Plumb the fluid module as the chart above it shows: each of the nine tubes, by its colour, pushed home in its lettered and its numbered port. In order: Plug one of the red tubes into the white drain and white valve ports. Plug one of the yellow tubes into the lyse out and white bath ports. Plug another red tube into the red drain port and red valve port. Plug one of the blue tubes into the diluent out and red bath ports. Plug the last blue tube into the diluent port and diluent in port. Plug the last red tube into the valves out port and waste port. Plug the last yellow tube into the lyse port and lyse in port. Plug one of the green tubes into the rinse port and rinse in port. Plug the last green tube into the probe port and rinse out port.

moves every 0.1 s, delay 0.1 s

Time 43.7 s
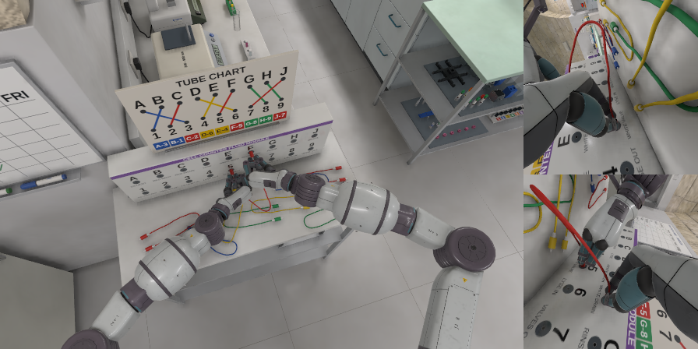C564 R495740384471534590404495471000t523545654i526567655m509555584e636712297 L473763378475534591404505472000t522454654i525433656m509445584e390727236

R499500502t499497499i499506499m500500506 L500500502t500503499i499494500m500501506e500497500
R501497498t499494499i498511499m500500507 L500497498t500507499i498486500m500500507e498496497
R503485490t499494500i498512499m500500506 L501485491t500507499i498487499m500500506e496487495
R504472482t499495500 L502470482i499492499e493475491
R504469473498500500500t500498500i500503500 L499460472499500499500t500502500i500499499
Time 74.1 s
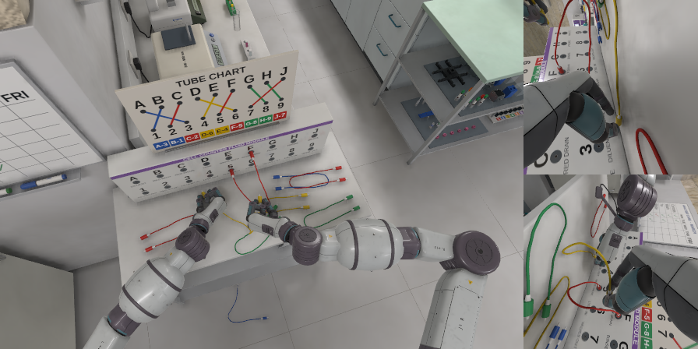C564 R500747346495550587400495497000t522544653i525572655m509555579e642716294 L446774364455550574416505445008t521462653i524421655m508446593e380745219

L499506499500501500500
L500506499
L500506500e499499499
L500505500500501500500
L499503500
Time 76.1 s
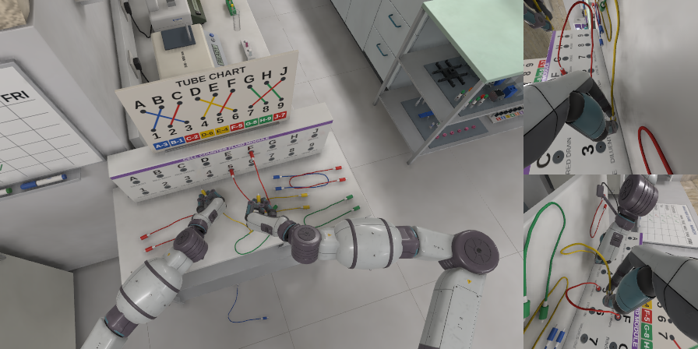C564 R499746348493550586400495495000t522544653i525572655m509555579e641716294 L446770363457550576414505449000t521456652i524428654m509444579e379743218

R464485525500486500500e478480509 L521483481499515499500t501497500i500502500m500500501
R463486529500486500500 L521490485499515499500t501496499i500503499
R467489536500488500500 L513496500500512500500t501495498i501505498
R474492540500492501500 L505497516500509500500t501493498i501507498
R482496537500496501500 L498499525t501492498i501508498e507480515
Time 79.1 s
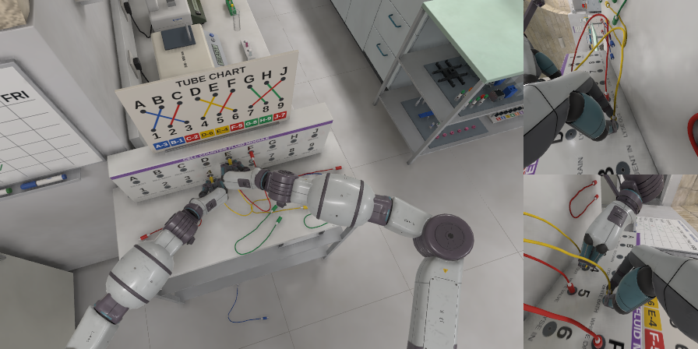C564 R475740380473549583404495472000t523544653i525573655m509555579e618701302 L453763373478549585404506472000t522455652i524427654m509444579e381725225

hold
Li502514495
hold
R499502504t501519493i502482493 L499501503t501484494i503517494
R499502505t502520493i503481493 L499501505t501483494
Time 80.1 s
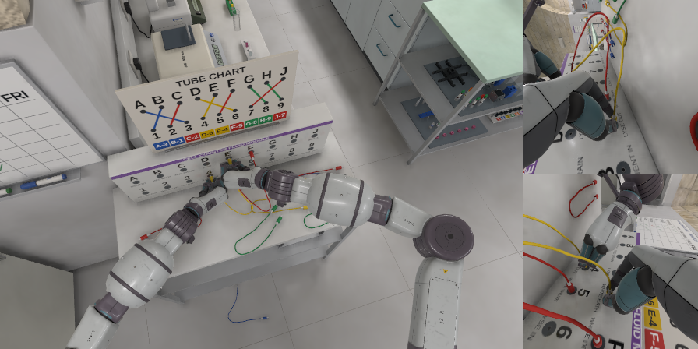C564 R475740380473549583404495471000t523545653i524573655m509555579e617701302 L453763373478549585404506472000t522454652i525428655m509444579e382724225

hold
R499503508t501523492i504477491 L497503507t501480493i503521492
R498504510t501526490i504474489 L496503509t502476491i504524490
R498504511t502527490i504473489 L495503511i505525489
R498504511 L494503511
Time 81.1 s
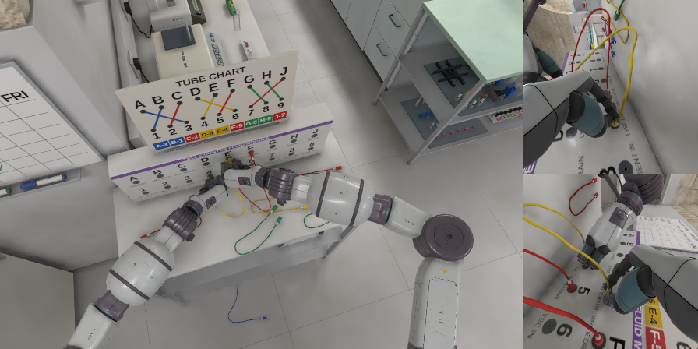C564 R475740382473549583404495472000t523546653i532572655m509555579e617701302 L452763375478548585404506472000t516439647i530440650m509444579e383724226

R499502498 L503501493500500500500t508498500i499506498m500500502
R501500490 L506498484t508511504i498492502m500504506
R502500486 L506498482t507520506i497483504m500501512
R502500485 L505498485t508520506i497482504m500500510
R503499486t508521492i497477490 L504499486t508516505m500500504
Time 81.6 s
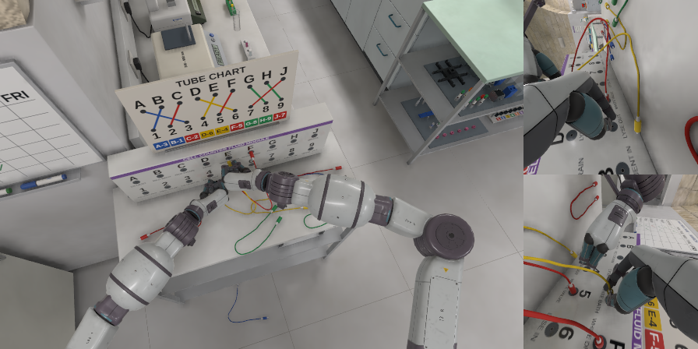C564 R476740377473549583404495472000t516549652i532571655m509555579e620703302 L453763370478548585404506472000t518456652i524427654m509446590e380727223

R504500484t510513495i496484493m500501499 L505501485m500500503
R506501481t511508498i496489495 L507501481m500500502e494504489
R507500479 L507499480m500499502
R505499485i500488496 L504499485
Rt504513496
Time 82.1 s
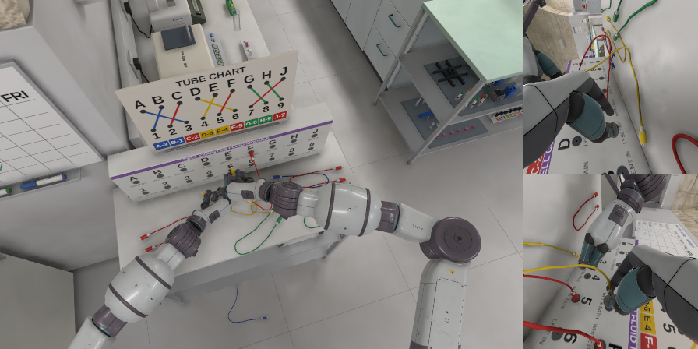C564 R478740369473549583404495472000t521544653i525572654m509556578e624705301 L456763362478548585404506472007t521462653i524422655m509446593e378729218

L500501500
hold
Rt501513496m500500501
hold
R500499499 L500499499
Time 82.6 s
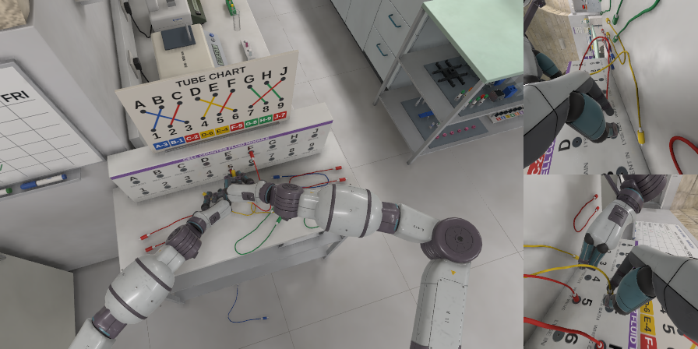C564 R478740369473549583404495472000t521544653i524573655m509556578e625705300 L456763361478548585404506472007t521462653i524422655m509446593e377729217

R500500499 L500499499
Rt500513496i502487496
hold
hold
hold
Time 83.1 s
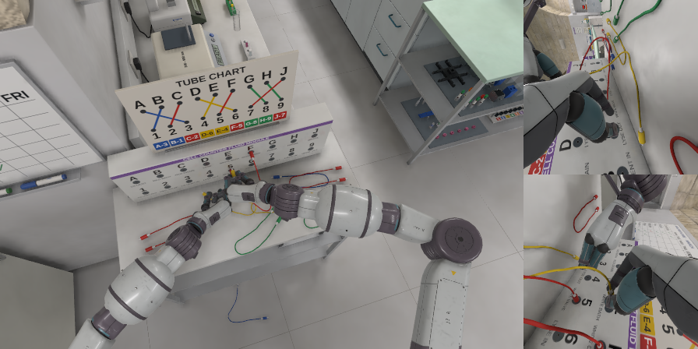C564 R478740368473549583404495472000t518545653i524572655m509556579e625706300 L456763361478548585404506472007t521462653i524422655m509446593e377729217

hold
R501497499 L501498500
R502485495e502488497 L502486496500499500500
R503471492500501500500e503479495 L503472492500498500500
R505464491500503500500t502514496i503485495 L501466490500492500500
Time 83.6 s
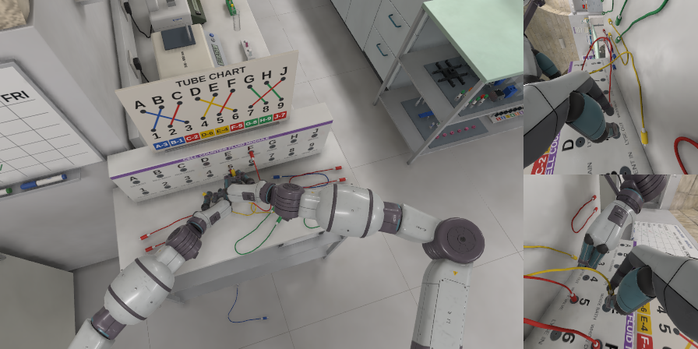C564 R479736368473549583404495472000t518545653i524572655m509556579e626704300 L457760360477548584404506471007t521462653i524422655m509446593e377729217

R507467493499506500500t502512496i503487495 L498471493499486500500
R507483500499509500500 L496489501499479500500
R506497508499510500500i501488496 L493502509499476500500
R505507511500510500500t503514496i501487496 L492513512499474500500e518518528
R506505511500510500500t503513497i501489497 L490513512500474500500e520514529
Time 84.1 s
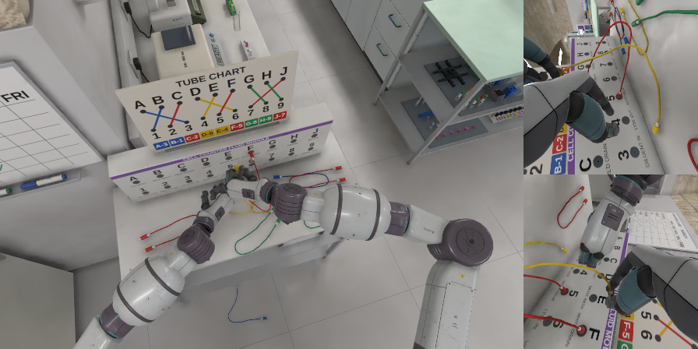C564 R483726367484550585401495484000t517545652i525572655m509556579e626699299 L454752359454550573417505444008t521462653i524422655m509446593e380731221

R505503508500510500500t504514496i502486495 L491518511500476501500e521516528
R505501506500508500500t503512497i501488496 L490525510500480501500e519519523
R502503503500505500500t504513496i502486495 L492530509500487501500e513516515
Rt503512497i501488496 L493529507500493500500
R499500501i502488496 L496517503
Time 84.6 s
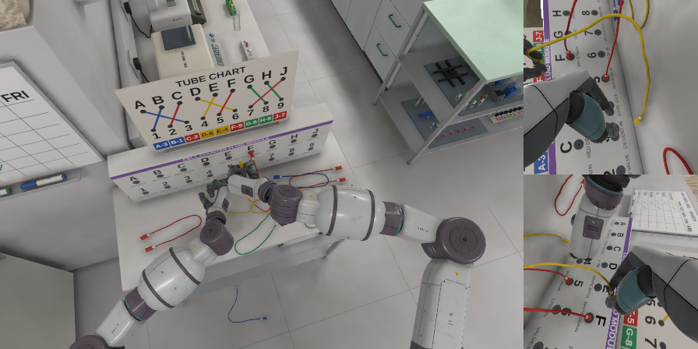C564 R485728370495550586400495497000t516545653i525572655m509556579e624701300 L448764364432551554440505420008t521462653i524422655m509446593e389740233

R500499500
hold
hold
hold
L500501501
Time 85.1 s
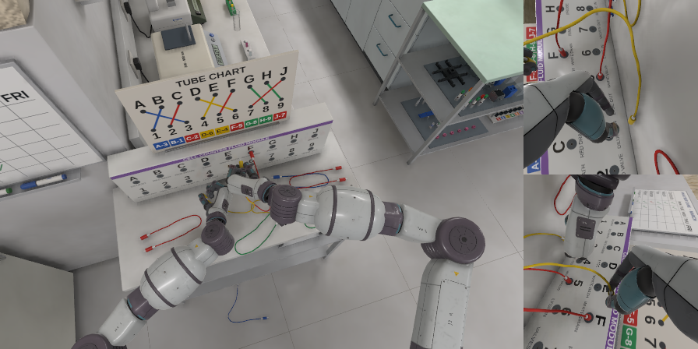C564 R485728370495550586400495497000t516545653i525572655m509556579e624701300 L448766364432550553441505420008t521462653i524422655m509446593e389741233

L500501501
R499501501 L500501502
hold
hold
hold
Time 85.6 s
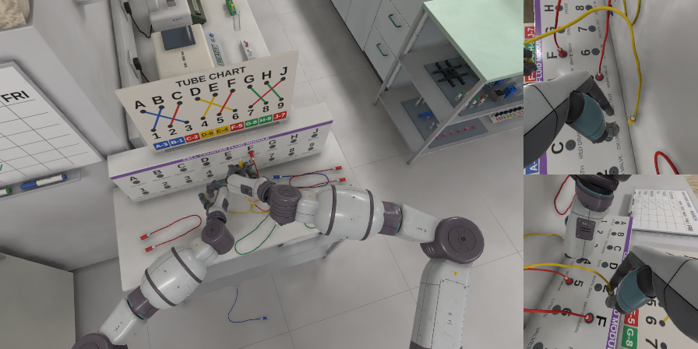C564 R485729371495550586400495497000t516545653i525572655m509556579e623702300 L448766364432551553441505420008t521462653i524422655m509446593e389741233

hold
L499501499500501501500
L499504498500503501500
L499506497500504500500
L499506497501504499500
L498505497501504500500
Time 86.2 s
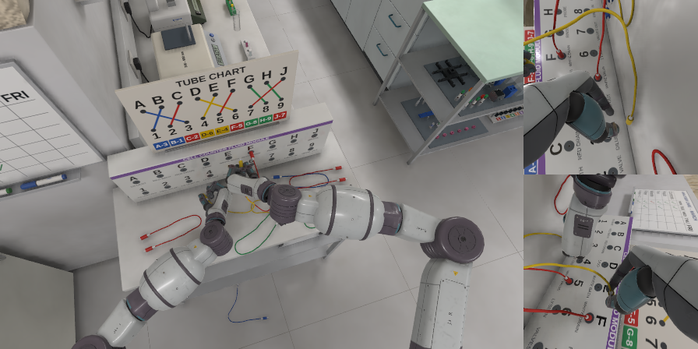C564 R485729371495550586400495497000t516545653i525572655m509556579e624702300 L447768364434550556438505422008t521462653i524422655m509446593e388742231

L498505498500505500500
L499505498500504500500
L499506498500504500500
L499506498500504500500
L498506498500503500500
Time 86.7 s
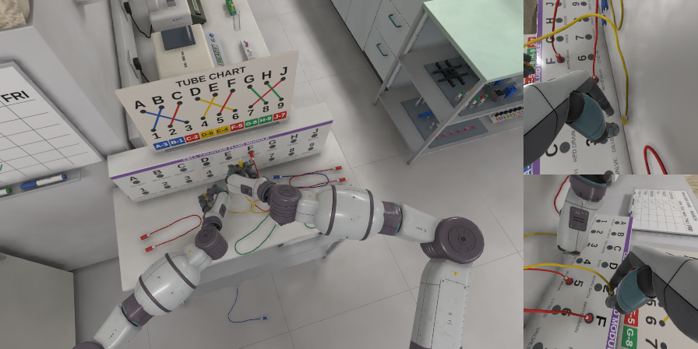C564 R485729371495550586400495497000t516545653i525572655m509556579e624702300 L447770363438550560433505426008t521462653i524422655m509446593e386743228

L499506498500503500500
L499506498500504500500
L499506498500504500500
L499506498
L499506499
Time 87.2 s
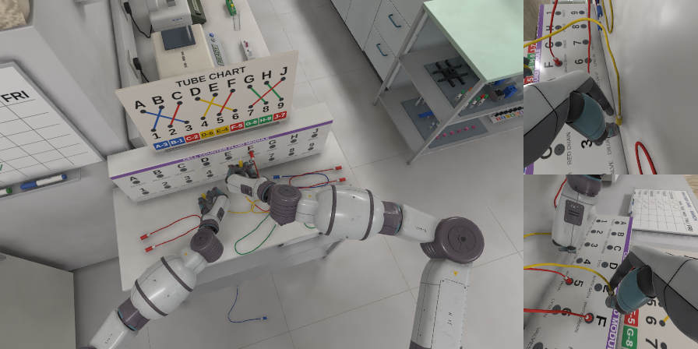C564 R485729371495550586400495497000t516545653i525572655m509556579e624702300 L446774362442550564428505431008t521462653i524422655m509446593e383744224

L499506501
L500506501
L500506500
L500504499
hold
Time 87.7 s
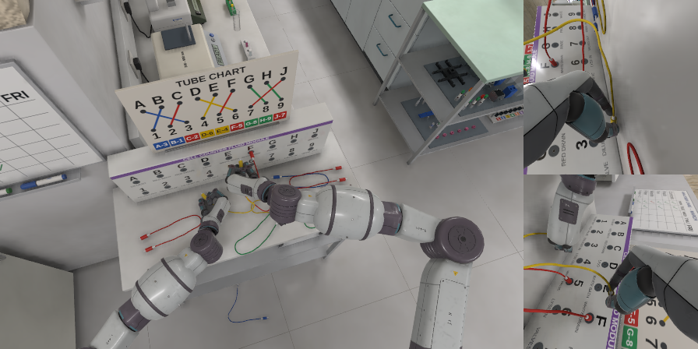C564 R485729371495550586400495497000t516545653i525572655m509556579e624702300 L446776362442550565428505431007t521462653i524422655m509446593e384746224

L500502500
R500500500 Lt502501500
Lt502499500
Lt501495500i500503500
Li500504500
Lt501495500
Lt501495500i501505500
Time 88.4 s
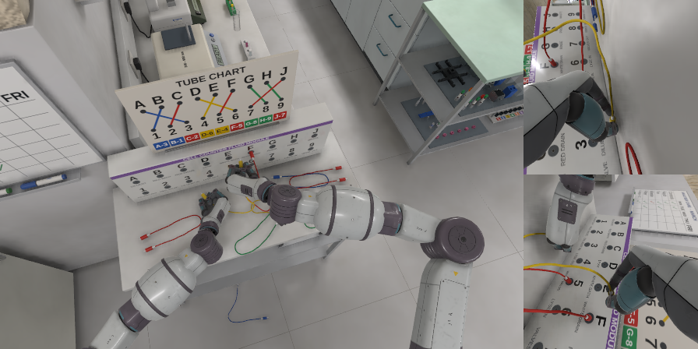C564 R485728371495550586400495497000t516545653i525572655m509556579e624702300 L446776362442549565428505431004t520459653i523423655m509446593e384746224

Lt501495500i501506500
Lt501495500i501506500
Lt501497499i501505499
Lt501493497i501509497m500500497
Lt502489496i502513495m500501496
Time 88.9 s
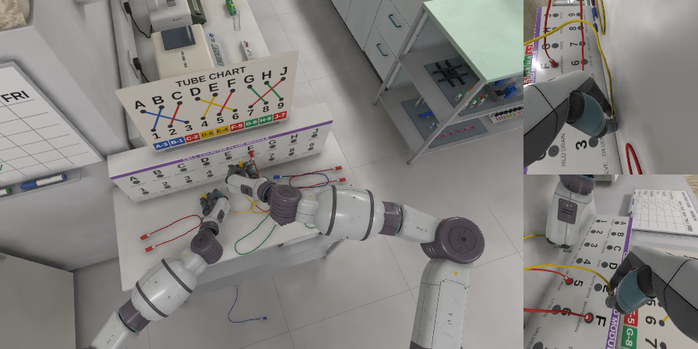C564 R485728371495550586400495497000t516545653i525572655m509556579e624702300 L447776362442549565428505431000t521455654i524425656m509446593e384746224

Lt502489496
Lt501488497i502514496m500500496
Lm500500496
Lm500500496
Lt502489496m500500496
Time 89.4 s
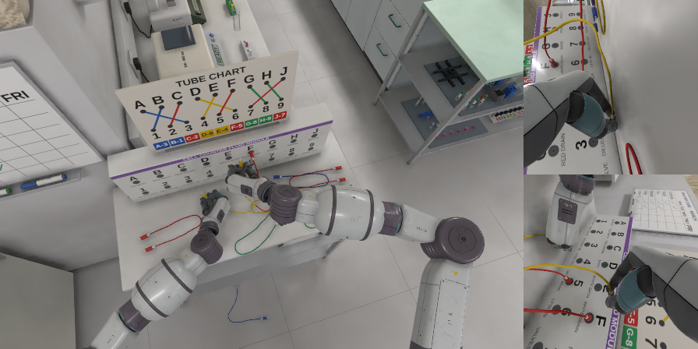C564 R485728371495550586400495497000t516545653i525572655m509556579e624702300 L446776362442549565428506431000t520454653i524426656m509446586e384746224

hold
R500501500 L500493500500501500500m500500496e498491500
R500502499500499500500 L500482499500502500500
R498506494500496500500 L505472494500508500500m500499497
R497511487500492500500e507502498 L511472488499515500500t502490498i502510497m500499498e495488493
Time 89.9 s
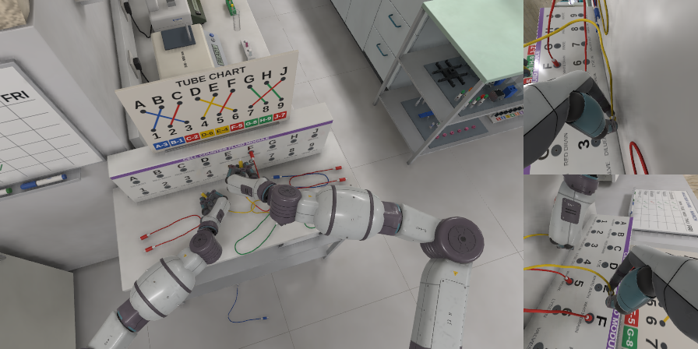C564 R485729371494550586400495496000t516545653i525572655m509556579e624702300 L447772362443549566426506433000t521455653i524427655m509446581e382741223

R495516482500489500500e510504497 L516478484499520500500t501492498i501507497m500498498e485476480
R494518482500487500500t503513496e511505497 L518487483500524500500i502508497e485470479
R491519492500487500500e504503499 L514492494500523500500t502490497i501509497e489466486
R488518508500489500500t504515495i502487495 L509498509499521499500t502488497i501511497e497467499
R487512521500492500500t505516495i502485495 L501497523499514499500t502487496i501512496e504468510
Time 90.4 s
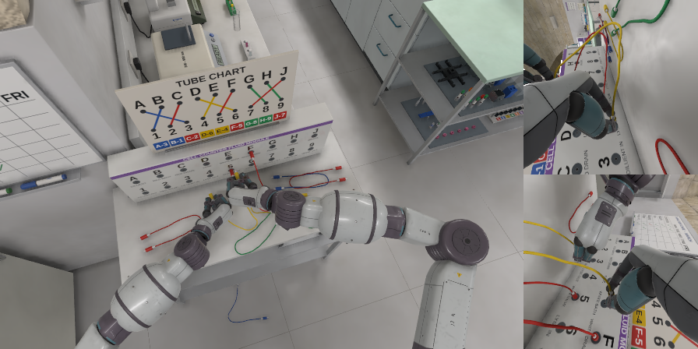C564 R481737364478550584403495477000t516545653i525572655m509556579e626704299 L456764356469549582407504462000t520455653i524426655m509444579e377728216

R489507525t504513496i501488496 L495498527500507499500e507476514
R494501518t504514495i501487495 L496499519t502489496
R498500507t504515495i501485494 L498500507t502490497i502510497
Rt504513496i501487496m500500499 L500498501t502491497i501509497
Rt504512496i501488496 Lt502494499i501505499
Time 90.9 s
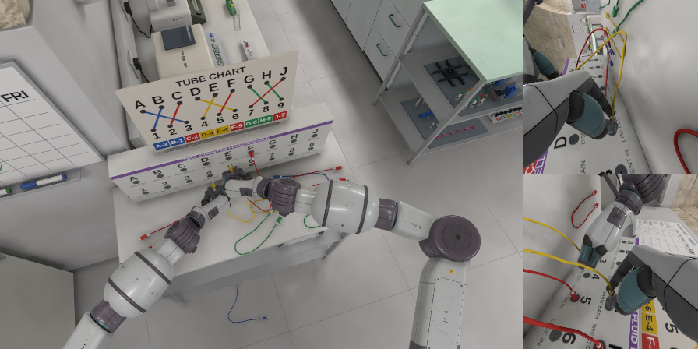C564 R477739372473550583404495472000t515545652i525572654m509556579e622701301 L455763365478550584404505471000t520455653i524427655m509444578e379722220

Ri502488496 L500500500m500501502
R500501501t504512497
R500501501 Lm500501502
R500501500 L500500499t501494498i501507498
R500501500
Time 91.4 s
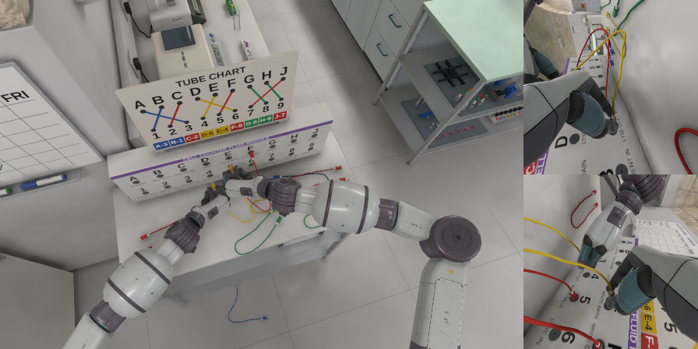C564 R477739372473550583404495472000t516545652i525572655m509556578e622702301 L455763365478550584404505471000t521455654i524426655m509445580e379722220

hold
L500501500
hold
hold
hold
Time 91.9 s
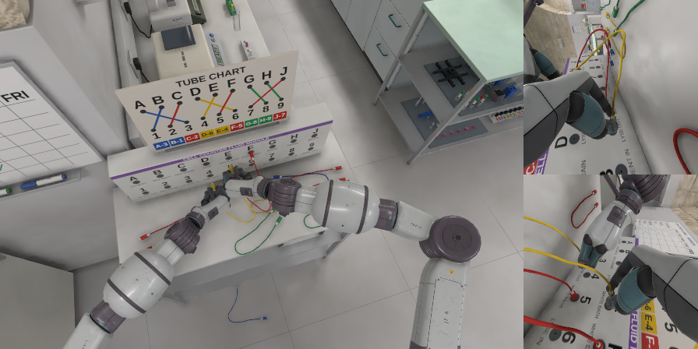C564 R477740372473550583404495472000t516545653i525572655m509556578e622702301 L455763365478550584404505471000t521455653i524426655m509445581e379722220

R500503505495499498500t504512497i501489497m500500501 L499499504t502493498m500500501
R501504511491499497500t504510497i501491497 L498499508499501500500t502492498i501508498m500499500
R500501513493499498500 L497499510m500499499
R498501509t504508498i501492497 L497500509t501492498
R499501505499500500500 Lm500500499
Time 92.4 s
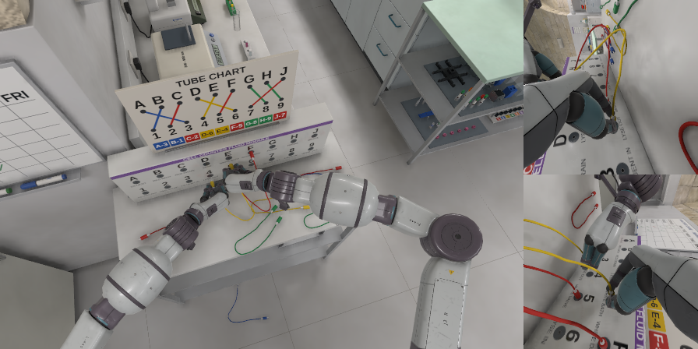C564 R477741376473557578404495471000t516545652i525572655m509556579e618695300 L454763368478550584404505472000t521455653i524426655m509444580e380719222

Rt504507498i501493498 Lm500500499
L500499500
hold
hold
hold
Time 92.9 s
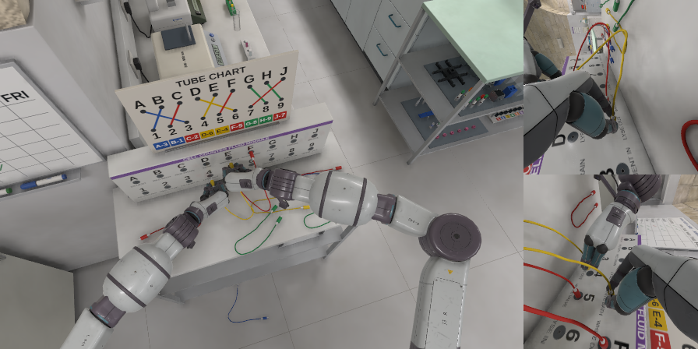C564 R477741376473557577404494471000t517545652i525573655m509556579e618695300 L454763369478550584404505472000t521455653i524426655m509444579e381719223

hold
R500499499 L500499500
hold
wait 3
R499500503501500500500 L499500502
R498500506502501500500t503509498i501491497 L498500504t502490497i501510497
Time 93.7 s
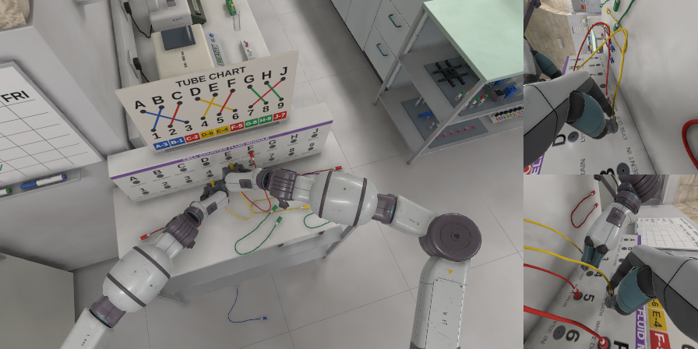C564 R477741377473557578404495471000t517545652i525573655m509556579e618695300 L454763369478550584404505472000t521455653i524426655m509444579e381719223

R498500507502501500500t503510498i501490497 L498500505t502489497
R499501506 L498501505
R499500505 L498501505i502511497m500500499
R499500505 L498500505
R497500504 L500500504
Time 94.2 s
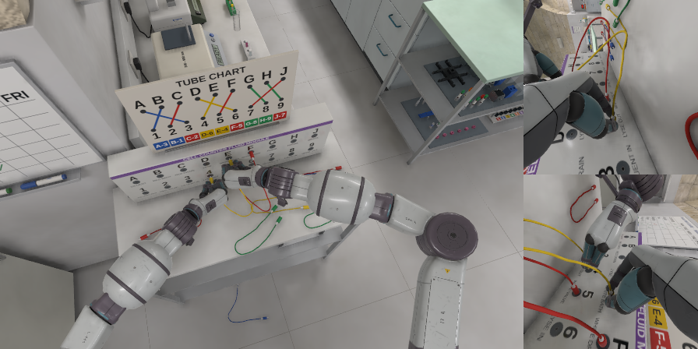C564 R476741380474556579404495472000t517545653i525572655m509556579e616695301 L453763372478550584404505472000t521455653i524427655m509444579e382717225

R497501503 L502501504
R498501503t503512496i502488496 L500501504
R500502504t502515495i502486495
R500502504t502517494i502484494 L498501502t502487496i502513496
Rt502519493i502482493 Lt502485495i502515495
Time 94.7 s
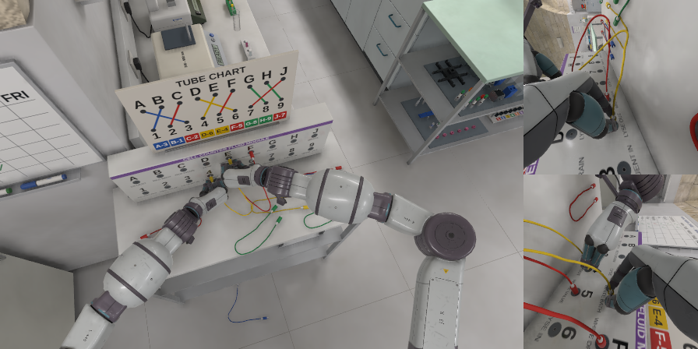C564 R475741380474556579404495472000t517545653i525572655m509556579e616695301 L453763372478550584404505472000t522455653i524427655m509444578e382717225

Rt503520492i503480492 Lt502482494i503517494
Rt503522492i503479492 Lt502481493i503519493
Lt502479492i503521492
Rt504521493 Lt502478491i503522491
Lt503478492
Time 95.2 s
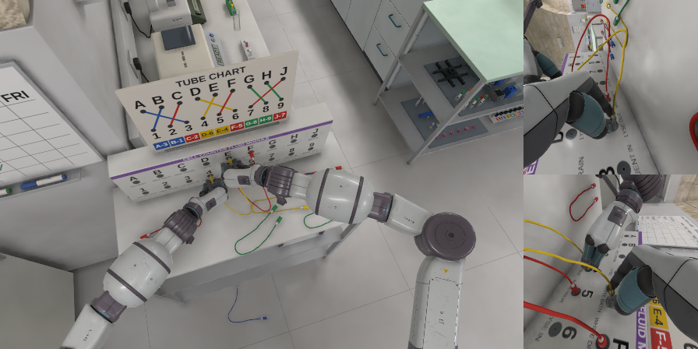C564 R475741380474556579404495472000t516545652i524571654m509556579e616695301 L453763373478550584404505472000t521454653i524427655m509444578e382717225

hold
L499501502
R499501504t505524492i504478491e497496500 L499501503t503476491i504523491
R499501506i504477491 L498501504i504524491
R499501507t505524491 L498502505
R499503508t504524491 L497503506
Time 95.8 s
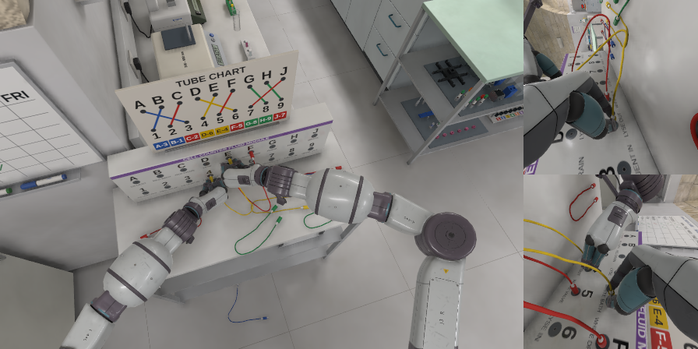C564 R475741381474556579404495472000t516545652i524571654m509556579e615694301 L453763373478550584404505472000t521454653i524427655m509444578e383716226

L497503507
hold
R499502507
hold
hold
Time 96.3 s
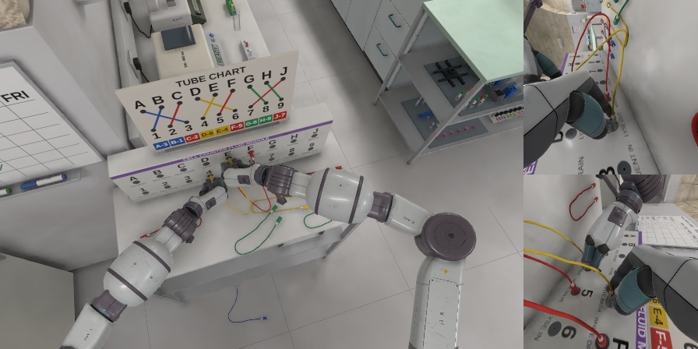C564 R475741381474556579404495472000t516545652i524571654m509556579e615695301 L453763373478550584404505472000t521454653i524427655m509444578e383716226

R497503508t505526490i505476490 L496503507t503474490i505526489
R496503509t505527490i505475489 L494504509t503473489i505527488
R496504509i500477490 L494504510
R495504505t508520492 L495504510i500527488
L496504509
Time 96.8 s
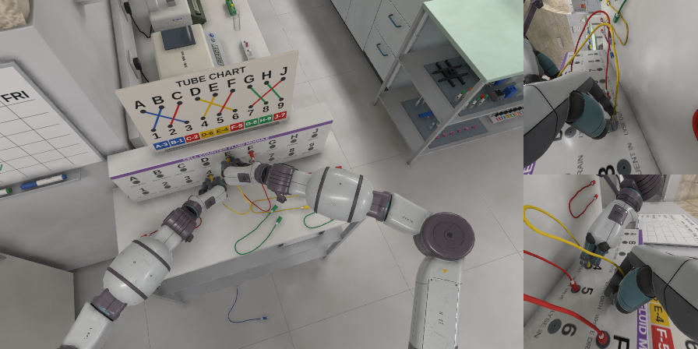C564 R476741383474556579404495473000t515554649i530557650m509556579e614695302 L452763375478550584404505472000t520453653i528428655m509444578e383715227

Rt509518493i499489494
R496504504
hold
hold
hold
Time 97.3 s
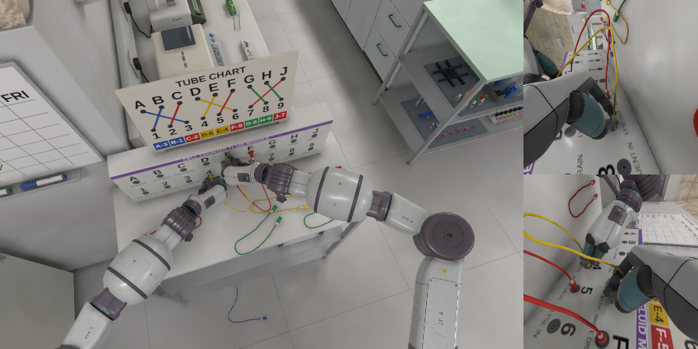C564 R476741383474555579404495473000t516555649i530557650m509556579e614695302 L452763375478550584404505472000t520453653i528428655m509444578e383715227

hold
hold
hold
hold
hold
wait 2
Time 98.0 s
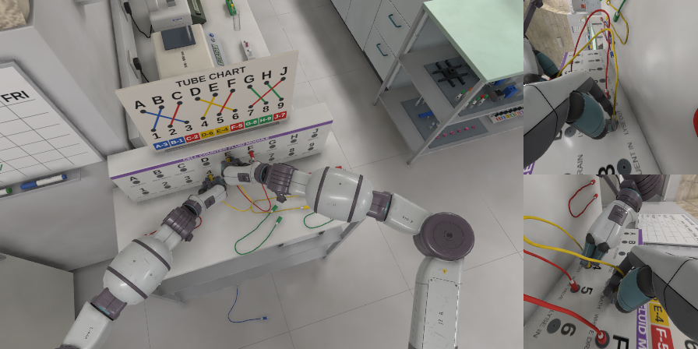C564 R476741383474555579404495473000t515555649i530557650m509556579e614695302 L452763375478550584404505472000t520453653i528428655m509444578e383715227

hold
hold
hold
hold
hold
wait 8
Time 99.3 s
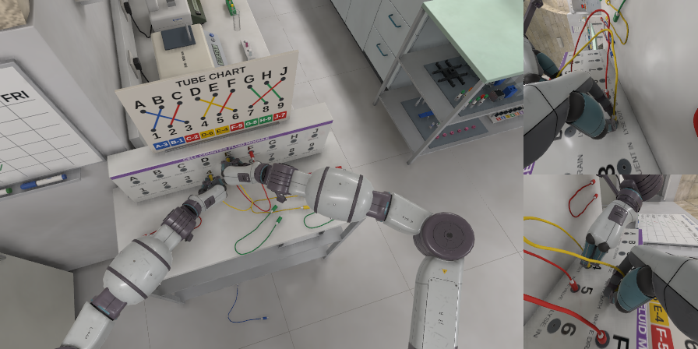C564 R476741383474555579404495473000t515555649i530557650m509556579e614695302 L452763375478550584404505472000t520453653i528428655m509444578e383715227

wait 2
Rt506490504i495513505m500498514
Ri495511505
hold
Rt507497502
Rt503504499i499498499m500501499
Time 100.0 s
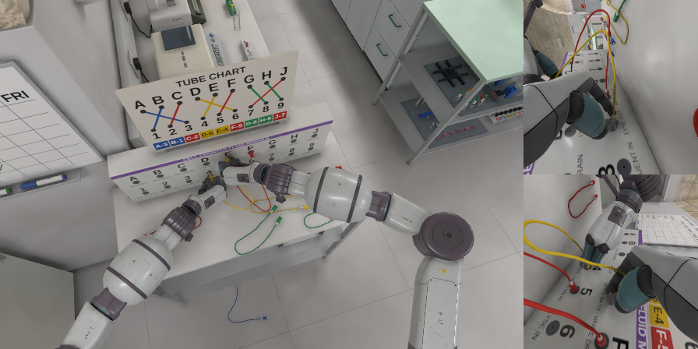C564 R475741383474556579404495472000t520548652i526566654m509554591e613695302 L452763375479550584404505472000t520453652i528427655m509444578e383715227

Rt501506499i500496499m500501497
Rt501507498i500495498
Rt501507498m500500497 Lt504476491i501525489
R501501504t501508498i501494498m500500497 L497503505t503480493i500522492
R502500503t501509497i501493497m500500496 L498502504t502484494i499518493
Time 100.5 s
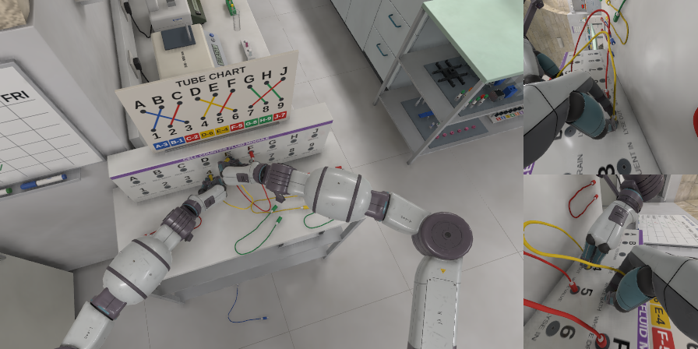C564 R474741383474556579404495472000t521550652i525565654m509555589e613695302 L452763375479550584404505472000t520453652i528427655m509444578e383715227

Rt501510497i501492497m499500496 Lt503485495i500517494
Rt502510497i501491497m499500496 Lt503486496i501516495
Rt502511496i501491496m500500496 L497502505501499500500t503486496i502515495
Rt502511497i501491497m500500496 Lt503487496i502514495
Rt502510497m500500496 Lt502488496
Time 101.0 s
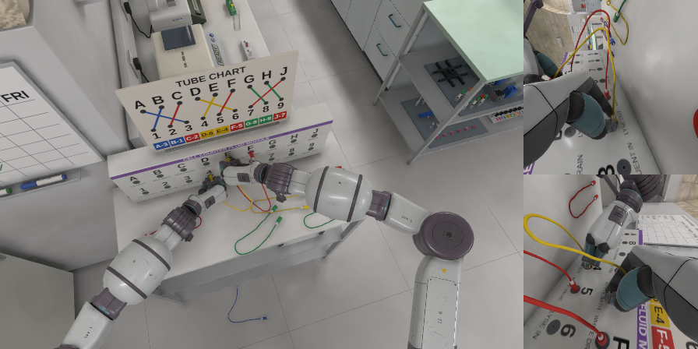C564 R475741383474556579404495472000t521551652i525565654m509556584e614695302 L452763375478550584404505472000t520454653i524427655m509444578e383716227

Ri501492497 Lt501488496
R500501502t502511497i501491497m500500497 L500501501
Rm500500497
hold
R500501502t502511496i502490496
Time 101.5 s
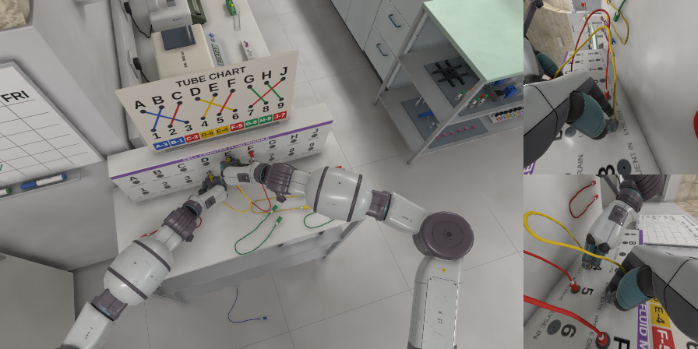C564 R475741383474556579404495472000t521551653i525565654m509556580e614695302 L452763375478550584404505472000t520454653i524427655m509444578e383717226

hold
hold
Lt500488497i502513496
hold
R500501501
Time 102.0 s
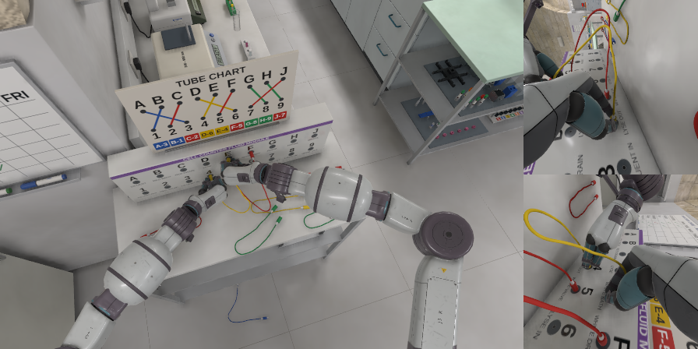C564 R475741383474556579404495472000t521551652i526565654m509556579e614695302 L452763375478550584404505472000t520454653i524427655m509444578e383717226

R500502500i501490497
R501504500
R501506500
R502508500t502510497 Lt499489496
R502508500
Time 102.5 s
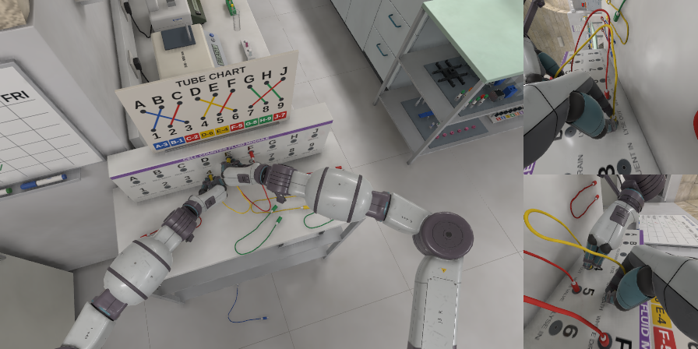C564 R475743382474556579404495472000t520551652i525566655m509556578e615696302 L452763374478550584404505472000t519454653i524427655m509444578e383717226

R502506501
R501503501t502511496 L499501502
hold
hold
hold
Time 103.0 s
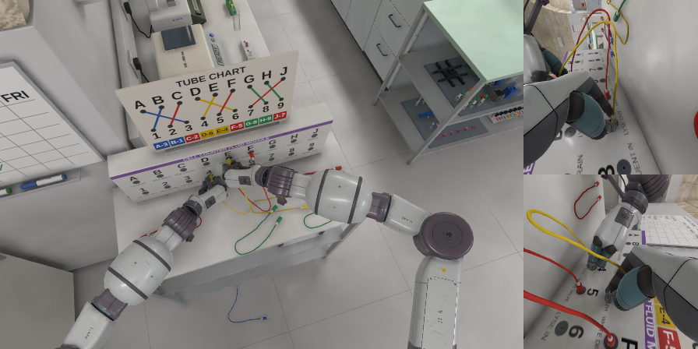C564 R476745382474556579404495472000t520551653i525565655m509556578e615697302 L452763375478550584404505472000t518454653i524427655m509444578e383717226

Rt502511497
R499502501t502508498i501493497m500500502
R499502500t502498499i500502499m500499507
R499502498500500500500t501489500i499510500m500497510
R498501495504500501500t501488501i499512501m500500509
